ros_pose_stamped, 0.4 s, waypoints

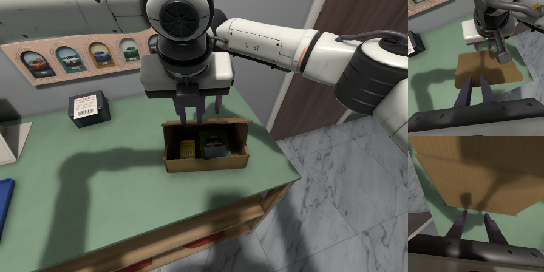R 600 -30 874, 13 0 -99, -4 100 0, 50. L 447 15 992, 34 1 -94, 4 -100 0, 24. Base. Head -2 50. Camera 147 -3 1282, 64 -2 -77, -4 -100 0
right_pose: {position: {x: 0.5998, y: -0.0305, z: 0.8743}, orientation: {x: -0.020, y: 0.998, z: 0.000, w: 0.066}}
right_gripper: {position: 0.0503}
left_pose: {position: {x: 0.4471, y: 0.0153, z: 0.9923}, orientation: {x: -0.985, y: -0.018, z: -0.173, w: 0.003}}
left_gripper: {position: 0.0237}
base: {forward: 0.0000, left: 0.0000, turn_left: 0.000}
head: {pan: -0.037, tilt: 0.874}

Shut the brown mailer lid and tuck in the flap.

right_pose: {position: {x: 0.5998, y: -0.0305, z: 0.8641}, orientation: {x: -0.020, y: 0.998, z: 0.001, w: 0.067}}
left_pose: {position: {x: 0.4184, y: 0.0141, z: 0.9479}, orientation: {x: -0.985, y: -0.018, z: -0.173, w: 0.003}}
base: {forward: -0.0006, left: 0.0000, turn_left: -0.001}
